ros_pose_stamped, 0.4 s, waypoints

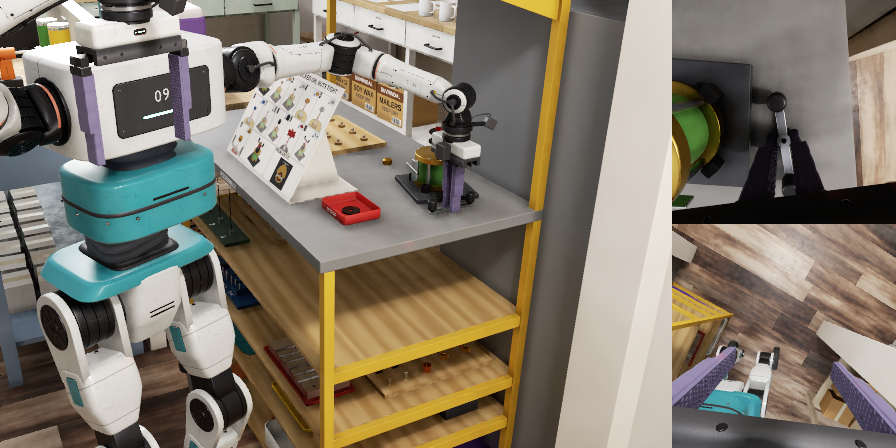R 385 -215 390, 0 0 -100, 0 -100 0, 128. L 353 632 13, 0 0 -100, 93 -36 0, 17. Base. Camera 1231 -768 727, -60 68 -43, 75 67 1
right_pose: {position: {x: 0.3847, y: -0.2146, z: 0.3904}, orientation: {x: -1.000, y: 0.000, z: 0.000, w: 0.000}}
right_gripper: {position: 0.1280}
left_pose: {position: {x: 0.3533, y: 0.6318, z: 0.0130}, orientation: {x: -0.824, y: -0.566, z: -0.001, w: 0.001}}
left_gripper: {position: 0.0171}
base: {forward: 0.0000, left: 0.0000, turn_left: 0.000}

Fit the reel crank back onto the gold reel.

left_pose: {position: {x: 0.3396, y: 0.6475, z: 0.1578}, orientation: {x: -0.694, y: -0.720, z: -0.001, w: 0.001}}
left_gripper: {position: 0.0000}
